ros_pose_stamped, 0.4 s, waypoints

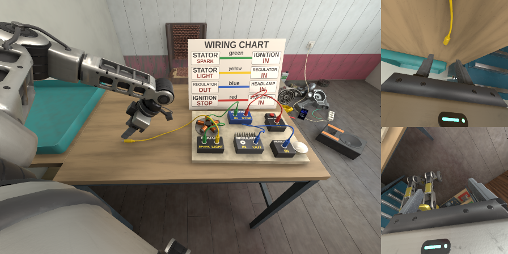R 280 -350 324, 0 0 -100, 0 -100 0, 110. L 335 417 75, -36 59 -72, -86 -52 0, 52. Base. Head 29 46. Camera 111 39 474, 61 33 -72, 48 -88 0
right_pose: {position: {x: 0.2800, y: -0.3499, z: 0.3242}, orientation: {x: -1.000, y: 0.001, z: 0.000, w: 0.000}}
right_gripper: {position: 0.1100}
left_pose: {position: {x: 0.3347, y: 0.4170, z: 0.0751}, orientation: {x: -0.808, y: 0.455, z: 0.327, w: 0.184}}
left_gripper: {position: 0.0523}
base: {forward: 0.0000, left: 0.0000, turn_left: 0.000}
head: {pan: 0.501, tilt: 0.799}

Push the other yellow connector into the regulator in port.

right_pose: {position: {x: 0.2797, y: -0.3502, z: 0.3243}, orientation: {x: -1.000, y: 0.001, z: 0.000, w: 0.000}}
left_pose: {position: {x: 0.3339, y: 0.4252, z: 0.0534}, orientation: {x: -0.790, y: 0.468, z: 0.340, w: 0.204}}
base: {forward: 0.0001, left: 0.0000, turn_left: 0.000}
